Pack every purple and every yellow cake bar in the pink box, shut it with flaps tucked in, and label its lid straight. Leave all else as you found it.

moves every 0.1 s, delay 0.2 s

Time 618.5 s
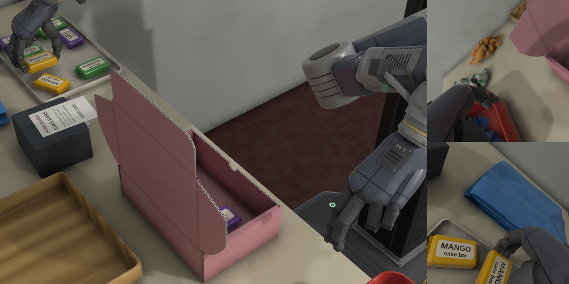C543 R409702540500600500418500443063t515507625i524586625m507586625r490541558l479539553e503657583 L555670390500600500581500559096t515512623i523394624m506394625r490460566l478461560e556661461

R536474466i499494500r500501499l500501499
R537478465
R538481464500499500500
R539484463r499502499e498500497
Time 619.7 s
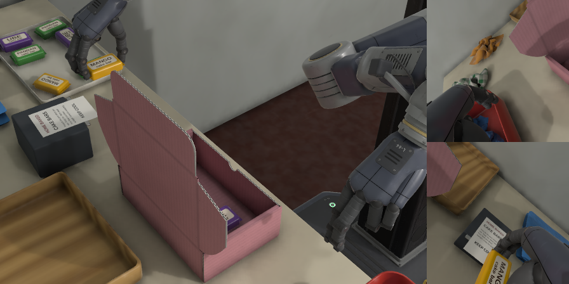C543 R455679493499600500419499442063t515507625i524586625m507586625r490543556l478541551e499657576 L555670390500600500581500559096t515512623i523394624m506394625r490460566l478461560e556661461

R537502459e487500466
R536505458e488499462
R535509457e491501460
R532512457e494502458
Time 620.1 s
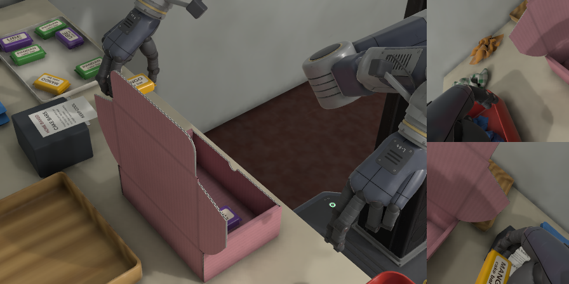C543 R473680472500600500419500441063t515507625i524586625m507586625r490543556l478541551e493657562 L555670390500600500581500559096t515512623i523394624m506394625r490460566l478461560e556661461

R530516458e498504459
R528522460e503507460
R524530464e507511468
R519538471e510513476
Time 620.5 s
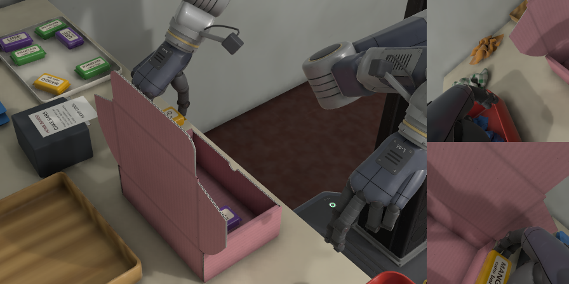C543 R484686456500600501419500441063t515507625i524586625m507586625r490543556l478541551e492658543 L555670390500600500581500559096t515512623i523394624m506394625r490460566l478461560e556661461

R513540481499499500500e510514487
R507536491
R503529498
R501522500
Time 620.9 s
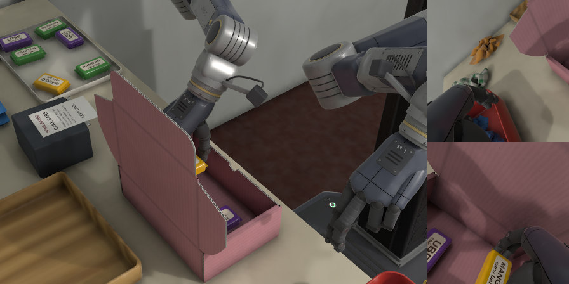C543 R491704444500600500420500440063t515507625i524586625m507586625r490543556l478541551e496664537 L555671390500600500581500559096t515512623i523394624m506394625r490460566l478461560e556661461

R500515501
hold
Rt500506500i500497500m500497500
Rt500501500i500499500m500499500
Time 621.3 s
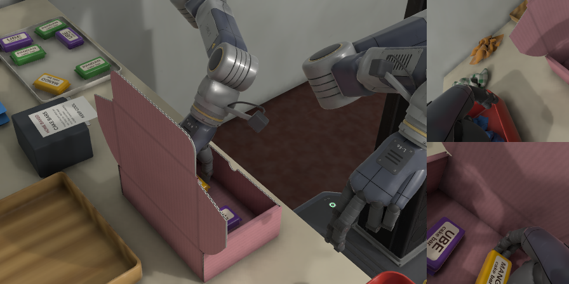C543 R491711444500600500420500440063t515507625i524586625m507586625r490543556l478541551e498667538 L555670390500600500581500559096t515512623i523394624m506394625r490460566l478461560e556661461

Rt500498500i500502500m500502500
Rt500497500i500503500m500503500
Rt500497500i500504500m500504500
Rt500497500
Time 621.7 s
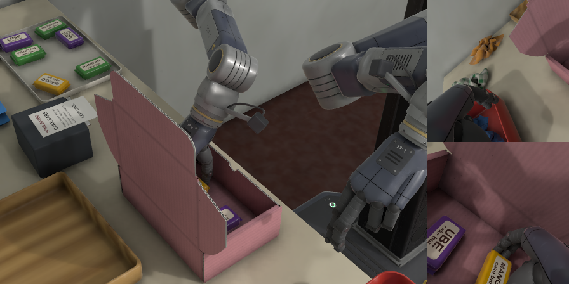C543 R491711444500600500420500440067t515505625i524587625m507587625r490543556l478541551e498667538 L555670390500600500581500559096t515512623i523394624m506394625r490460566l478461560e556661461

Rt500499500i500503500m500503500r500498504l500500503
Rr500499503l500499503
Ri500501500r500498507l501498506
Rr500499504l501499503
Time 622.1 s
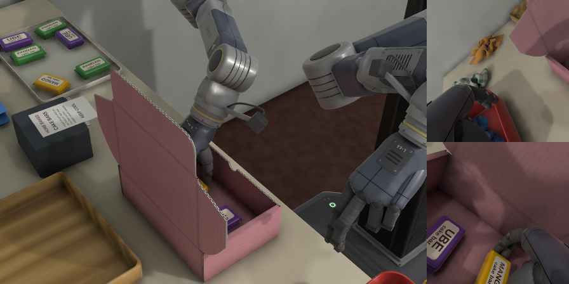C543 R491711444500600500420500440074t515502625i524591625m507591625r490542558l478541553e498667538 L555670390500600500581500559096t515512623i523394624m506394625r490460566l478461560e556661461

Rr500500504l500500503
Rr500500502l500500502
Rr500500502
Rr500500502
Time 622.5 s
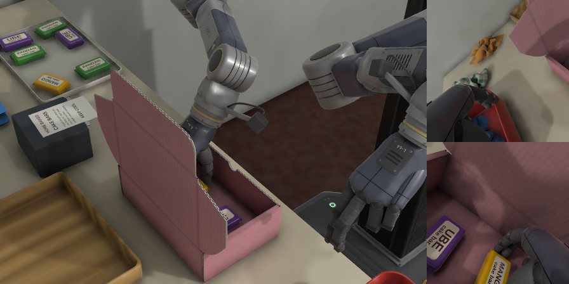C543 R491711444500600500420500440074t515503625i524591625m507591625r490541564l478540558e498667538 L555670390500600500581500559096t515512623i523394624m506394625r490460566l478461560e556661461

Rr500500502l501500501
R500500501r500499501
Rr500499501
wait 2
R501488500
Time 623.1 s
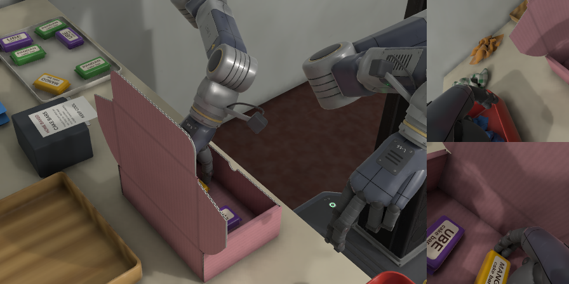C543 R491711444500600500420500440074t515503625i524591625m507591625r490540566l479540559e498667538 L555670390500600500581500559096t515512623i523394624m506394625r490460566l478461560e556661461

R501474501500501500500t500499500e492488495
R499460505500502500500e489482496
R495452510500503500500e488480498
R489453521500507500500
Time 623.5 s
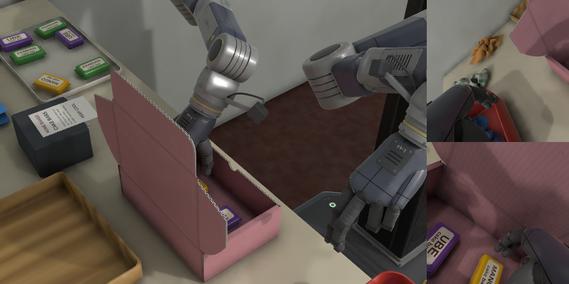C543 R490698445500600500419500442074t515502625i524591625m507591625r490540566l479540559e495663537 L555670390500600500581500559096t515512623i523394624m506394625r490460566l478461560e556661461

R484461532500510500500
R478473540500513500500
R473483545500515501500e498497529
R470490546500516500500e500498532
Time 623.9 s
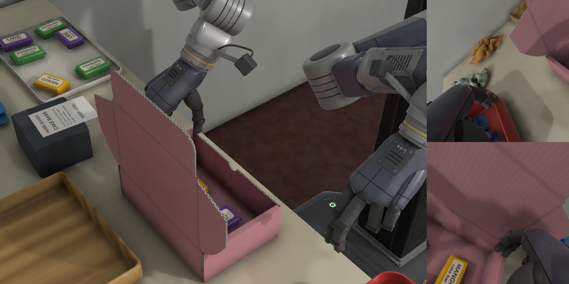C543 R484684458500600499411500454074t515502625i524591625m507591625r490540566l479540559e492659543 L555670390500600500581500559096t515512623i523394624m506394625r490460566l478461560e556661461

R468494545500516500500e503500530
R467497543500516500500e505502529
R465498542500516500500e505501526
R463498541501516500500e505499524
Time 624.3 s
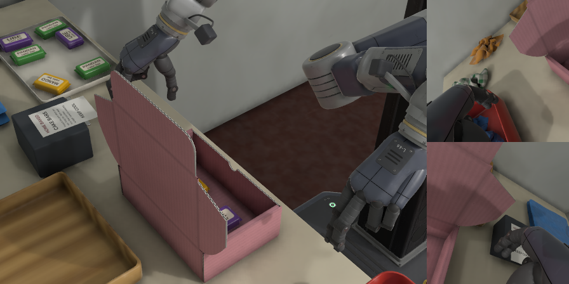C543 R470681477500600499403499476074t515502625i524591625m507591625r490540566l479540559e494659558 L555670390500600500581500559096t515512623i523394624m506394625r490460566l478461560e556661461

R463499540501516501500e505498521
R462500539500516501500e505498519
R461501539500515500500e504498516
R461501538500515500500e503497512
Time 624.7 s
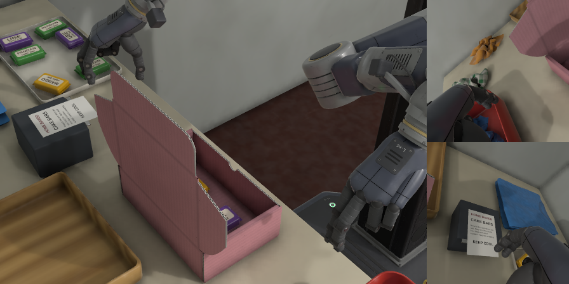C543 R451681498499600499400499503074t515502625i524591625m507591625r490540566l479540559e496659568 L555670390500600500581500559096t515512623i523394624m506394625r490460566l478461560e556661461

R461503537500516500500e501496508
R461504537501516500500e500496506
R460505537501515500500e499496503
R461507536500515501500e497494501
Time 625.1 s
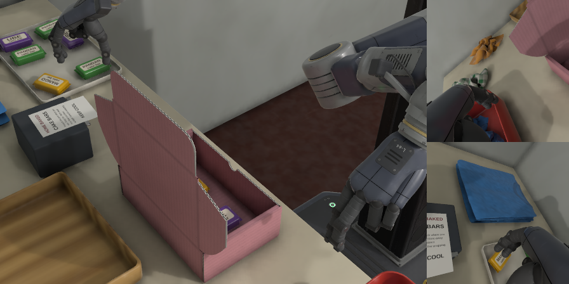C543 R434683515500600500404500527074t515502625i524591625m507591625r490540566l479540559e497657572 L555670390500600500581500559096t515512623i523394624m506394625r490460566l478461560e556661461

R463509534500515501500
R471511527501512500500
R481511518501508500500
R492506508500504501500
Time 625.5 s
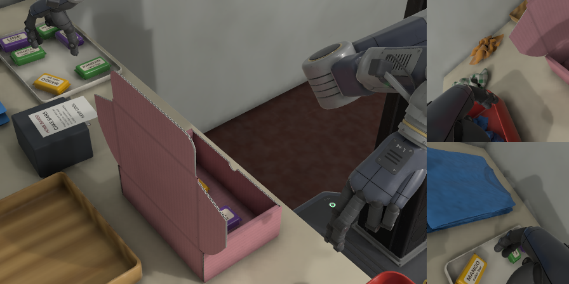C543 R419688529501600500411501545074t515502625i524591625m507591625r490540566l479540559e496655572 L555670390500600500581500559096t515512623i523394624m506394625r490460566l478461560e556661461

hold
hold
hold
R501499499
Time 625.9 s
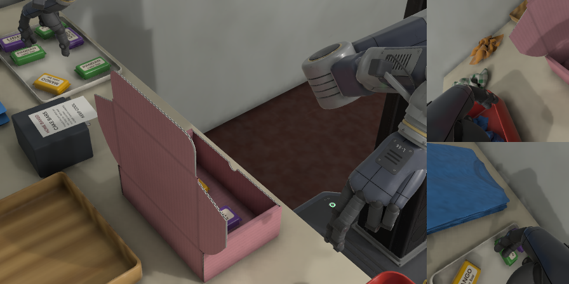C543 R418689530500600500412500547074t515502625i524591625m507591625r490540566l479540559e496655572 L555670390500600500581500559096t515512623i523394624m506394625r490460566l478461560e556661461

R500504498
R500511497
R500522496
R499532496e503509494
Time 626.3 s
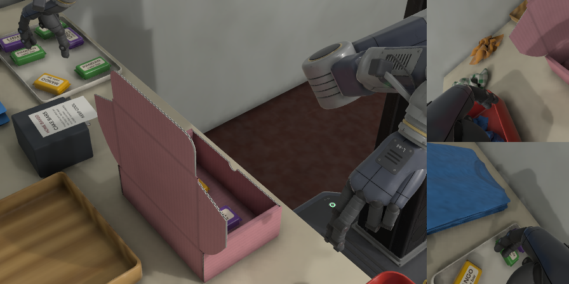C543 R417691529500600500412500547074t515502625i524591625m507591625r490540566l479540559e496656571 L555670390500600500581500559096t515512623i523394624m506394625r490460566l478461560e556661461

R499535496e503510494
R500530498e504510494
R501524499e503508495
R501517500
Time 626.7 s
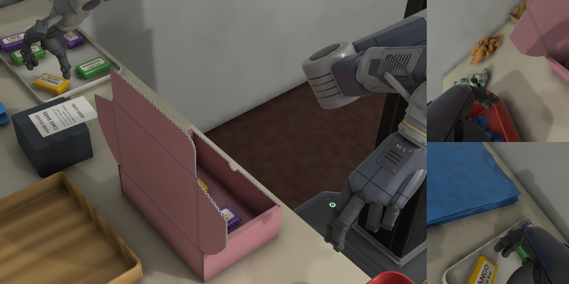C543 R416707528501600500412500547074t515502625i524591625m507591625r490540566l479540559e498661569 L555670390500600500581500559096t515512623i523394624m506394625r490460566l478461560e556661461

R501510500
R502505500
Rt500509500i500492500m500492500
Rt500503500i500499500m500499500
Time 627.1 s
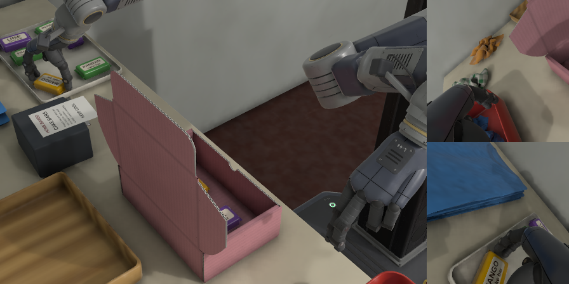C543 R416710528500600499412500547075t515501624i524591625m507591625r490540566l479540559e499662568 L555670390500600500581500559096t515512623i523394624m506394625r490460566l478461560e556661461

R502505500t501508501i500497500m500497500r500500499l500500499
Rt501514500i500496500m499496499r500500497l500500497
Rt501515500i500494500m499494499
Rr500500497
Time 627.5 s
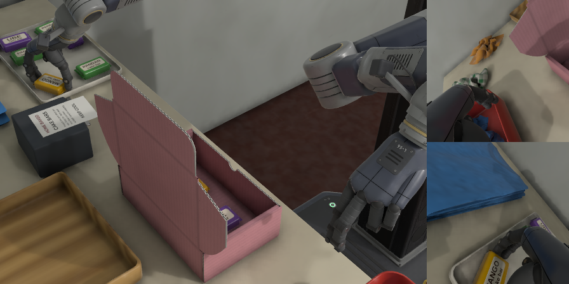C543 R417710527501600499412501547067t514504624i524585625m506585625r490540564l479540557e499662568 L555670390500600500581500559096t515512623i523394624m506394625r490460566l478461560e556661461

Rt502515500i500496500m500496500r500500497l501501498
Rt502515500i499495500m500495500l501501498
Rr500500497l501501498
Rt502516500r500501497l500500498
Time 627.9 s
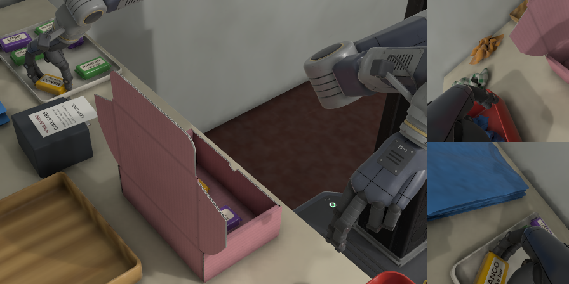C543 R417710527501600499412502547064t514504624i523583626m506583625r490540561l479541554e499662568 L555670390500600500581500559096t515512623i523394624m506394625r490460566l478461560e556661461

Rl500500498
Rr500501497l500500498
Rl500501498
R500499502
R500488502r500501499
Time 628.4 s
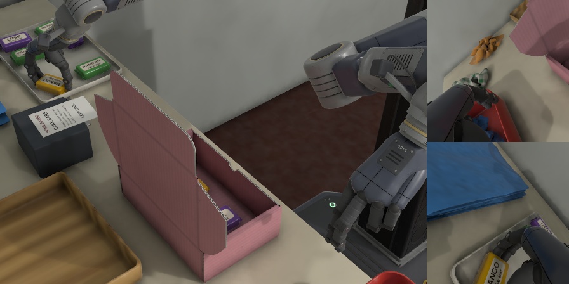C543 R417710527501600499412502547064t514504624i523583626m506583625r490541557l479541552e499662568 L555670390500600500581500559096t515512623i523394624m506394625r490460566l478461560e556661461

R503473498501499502500
R510458492500497501500
R519454484500494501500t500513499i500494499m500494499r499501499e494487505
R527460476500490501500e496490505
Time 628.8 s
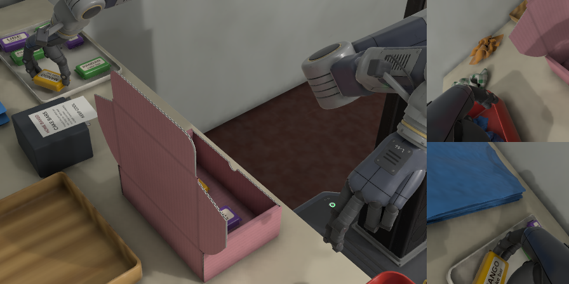C543 R417702527500600500411500546063t515506625i523585626m506585625r490542556l478542551e498660569 L554670390500600500581500559096t515512623i523394624m506394625r490460566l478461560e556661461

R532469470499487501500e498495502
R535475467499486501500e499498499
R537480465499486500500e498500496
R539485464499486500500e497500492
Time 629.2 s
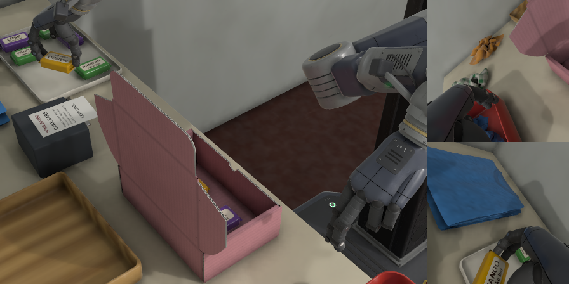C543 R428686515498600499405499531063t514506624i524585625m506585625r490543556l478542551e497657571 L555670390500600500581500559096t515512623i523394624m506394625r490460566l478461560e556661461

R539488464499486501500e497501491
R540491463499485501500e497501488
R540494463500486500500e496501485
R540496463500486500500e495501482
